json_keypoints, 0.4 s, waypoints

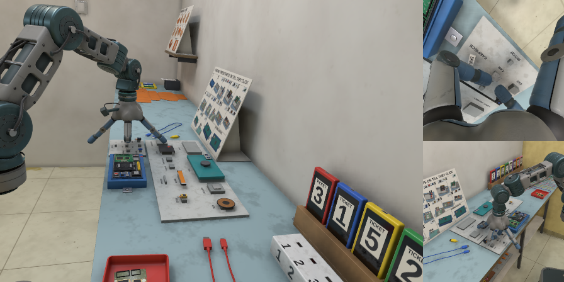R 563 109 18, 3 -1 -100, 40 92 0, 13, tips 0 -16 128, 124 0 138, 0 16 127, -124 0 138. Camera 178 -834 389, 60 74 -31, 80 -60 11
{"arm": {"points": [559.1, 110.5, 137.9, 556.2, 93.5, 17.9, 569.7, 124.0, 17.9], "thumb": [0.0, -16.5, 127.8], "index": [123.8, 0.0, 138.4], "middle": [0.0, 15.9, 127.3], "ring": [-123.8, 0.0, 138.4]}}

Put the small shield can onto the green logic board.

{"arm": {"points": [559.3, 110.5, 127.2, 556.5, 93.6, 7.3, 569.9, 124.2, 7.3], "thumb": [0.0, -15.9, 127.7], "index": [123.0, 0.0, 138.9], "middle": [0.0, 16.0, 127.2], "ring": [-123.4, 0.0, 138.9]}}
